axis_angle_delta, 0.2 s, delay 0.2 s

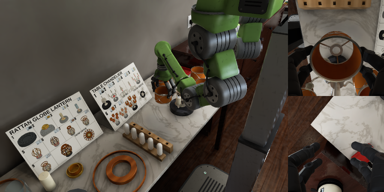R 335 -560 346, -1 1 -100, 70 71 0, 60, tips 19 -38 147, 18 38 147, -18 38 146, -18 -38 147. L 386 55 265, 1 0 -100, 100 -5 1, 84, tips 18 51 147, 18 -49 147, -18 -48 147, -18 50 146. Base. Camera -182 807 923, 56 -59 -58, -76 -65 -8

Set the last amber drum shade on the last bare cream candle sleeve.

right position: 0.0 0.0 0.0; rotation: -0.98 0.20 -0.01 0.1; gripper: 6.0; index: 0.0 0.0 0.0; middle: 0.0 0.0 0.0; ring: 0.0 0.0 0.0
left position: -4.1 -7.6 1.3; rotation: -0.72 0.06 -0.69 0.7; gripper: 6.9; thumb: 0.0 -0.9 0.0; index: 0.0 1.5 0.0; middle: 0.0 1.3 0.0; ring: 0.0 -1.6 0.0
base: 0.0 0.0 0.0
